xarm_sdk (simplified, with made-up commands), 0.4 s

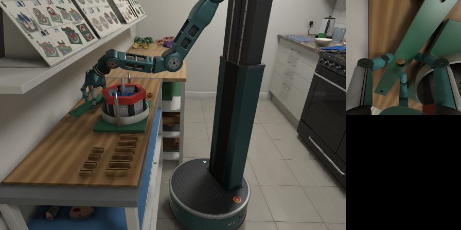R 622 -135 72, 21 -8 -97, -76 61 -22, 56, tips 0 -35 154, 32 18 153, -33 19 153. Base. Camera 670 926 527, -35 -81 -47, -92 40 0
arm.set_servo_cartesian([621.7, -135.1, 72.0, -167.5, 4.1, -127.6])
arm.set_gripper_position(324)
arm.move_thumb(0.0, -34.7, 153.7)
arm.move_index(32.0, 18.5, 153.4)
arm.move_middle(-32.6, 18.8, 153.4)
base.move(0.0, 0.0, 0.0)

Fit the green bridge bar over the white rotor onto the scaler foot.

arm.set_servo_cartesian([610.3, -141.6, 83.1, -164.4, 5.6, -129.9])
arm.set_gripper_position(237)
arm.move_thumb(0.0, -18.9, 148.8)
arm.move_index(22.9, 13.4, 151.2)
arm.move_middle(-23.8, 14.0, 151.4)
